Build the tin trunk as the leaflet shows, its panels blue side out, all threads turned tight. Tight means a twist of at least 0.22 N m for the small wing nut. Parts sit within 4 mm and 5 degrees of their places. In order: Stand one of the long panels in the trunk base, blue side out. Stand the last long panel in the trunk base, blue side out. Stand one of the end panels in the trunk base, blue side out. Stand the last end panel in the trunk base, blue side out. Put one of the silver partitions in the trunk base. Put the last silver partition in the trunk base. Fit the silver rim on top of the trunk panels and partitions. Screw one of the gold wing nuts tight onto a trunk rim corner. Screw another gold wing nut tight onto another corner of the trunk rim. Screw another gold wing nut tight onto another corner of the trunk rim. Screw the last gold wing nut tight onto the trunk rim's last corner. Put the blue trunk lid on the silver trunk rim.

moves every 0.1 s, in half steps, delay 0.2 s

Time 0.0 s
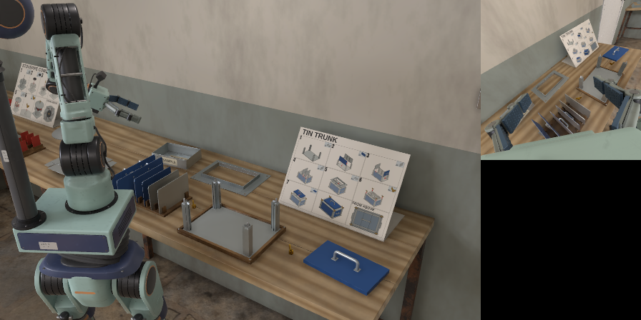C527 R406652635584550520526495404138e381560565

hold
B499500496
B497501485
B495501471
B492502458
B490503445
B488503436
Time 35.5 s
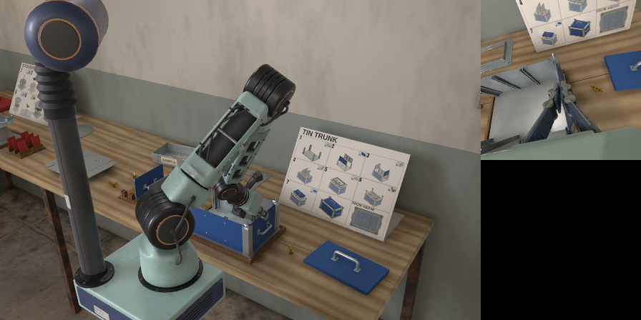C527 R512716569539573555582499443001e515588500

R500406498
R500396498
R500396500
R498406500
R500430500
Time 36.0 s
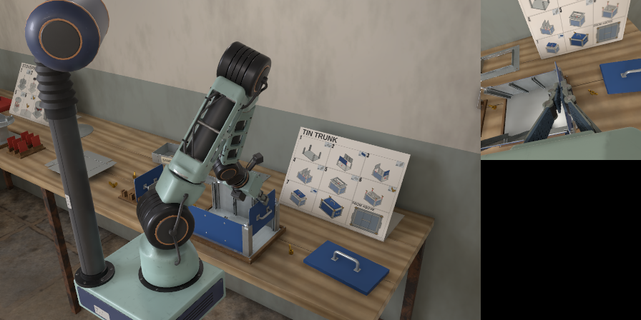C527 R512695569539574555582500443001e491566485

R500458500
R502480502
R502492502
hold
R500498500
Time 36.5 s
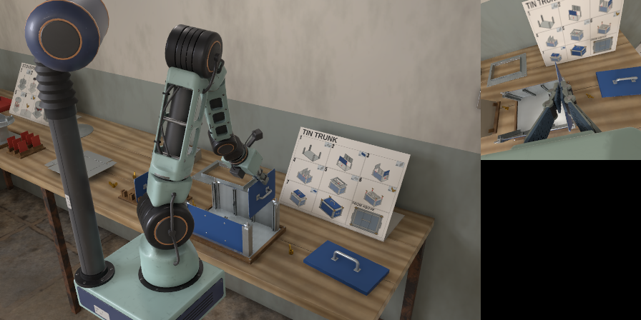C527 R512682569539574555582499443001e476560478

hold
hold
hold
R500516500
R500530502500502498500
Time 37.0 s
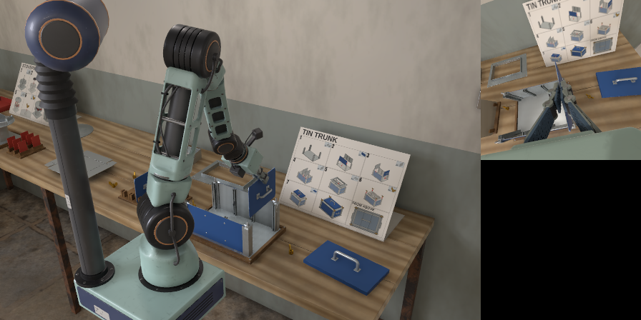C527 R512682569539574555582499443001e476560478

R501534504
R500532500
R500528498
R500530500e543520516
R500542500e556532523
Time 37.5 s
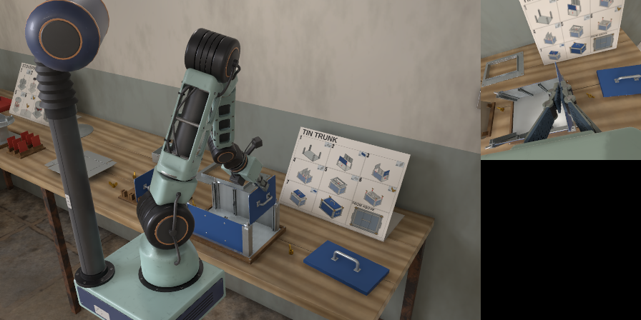C527 R512690569540573555581499442001e488564484

R500554500e567544533
R500568500
R500572500
R498570500498500502500
R498562498
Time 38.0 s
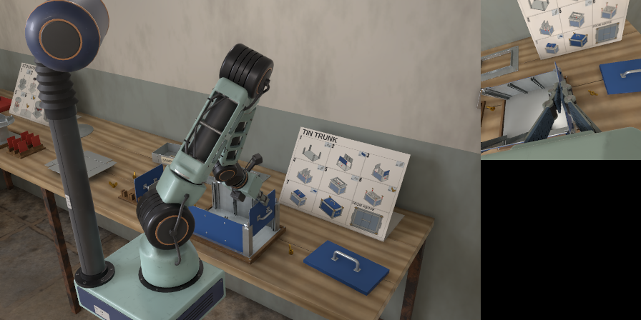C527 R512706569540573555582498442001e506578494

R500544498
R500526500
R498512500
R498506498
hold
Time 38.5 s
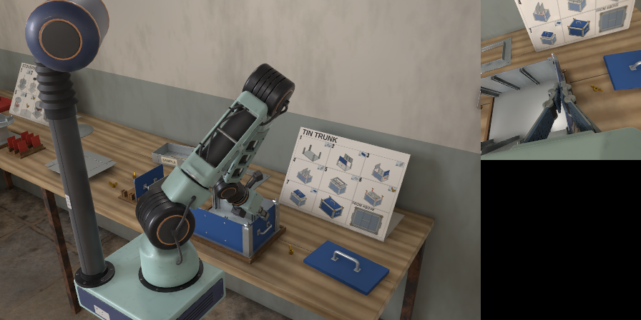C527 R512716569540574554581499442001e514588500

hold
R498472498
R500434498
R500404500
R500394500
R500396500
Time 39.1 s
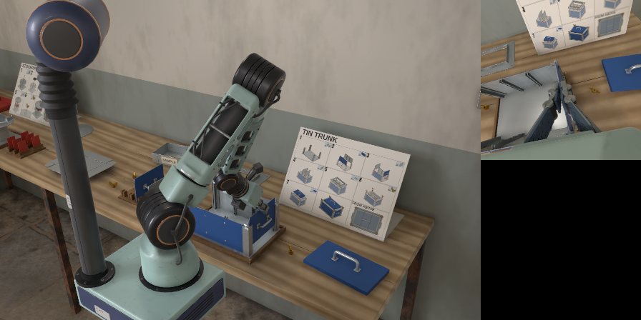C527 R512704569539574554582499442001e503575493

R500404500
R500432500
R500460502
R502480502
R502492500
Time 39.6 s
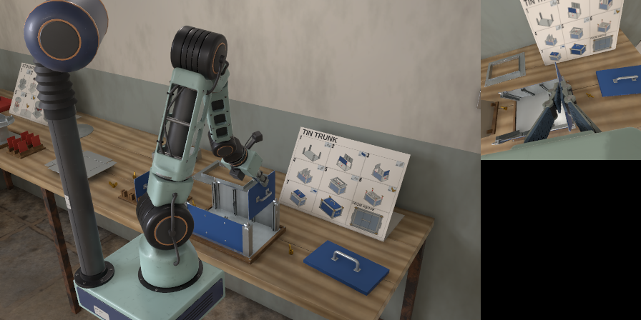C527 R512683569539574554581499442001e477560479

R500496500
R500498500500500498500
hold
hold
hold
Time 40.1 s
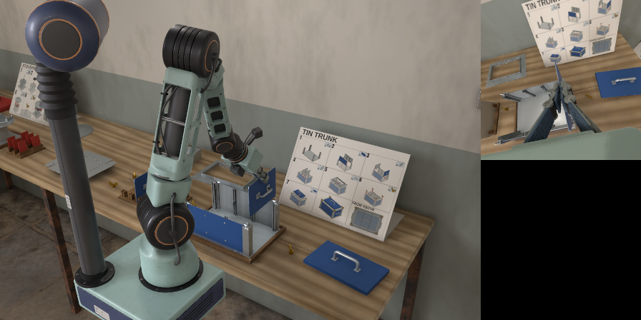C527 R512681569540574554581498442001e476560479

R500516500
R500530500
R500536502e553518519
R500532500e551520517
R500528500
R500528500
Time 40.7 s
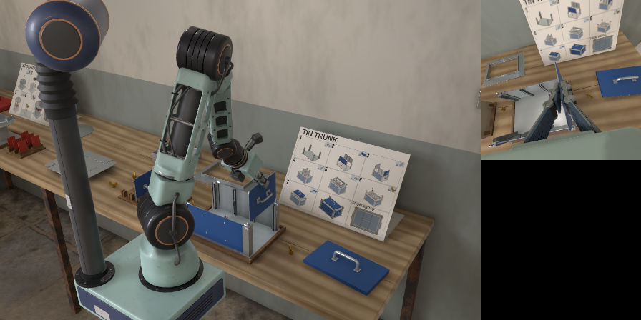C527 R512688569540574554581498442001e486564483

R500542500
R500556500
R500568500
R498574500
R500568500500500502500
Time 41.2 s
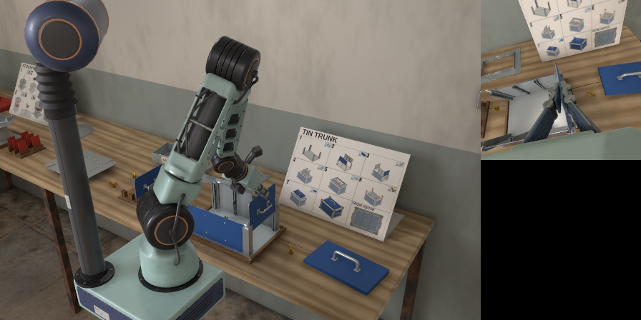C527 R512700569540574554581498442001e502574492

R500562500
R498546498
R498528498
R498514500
hold
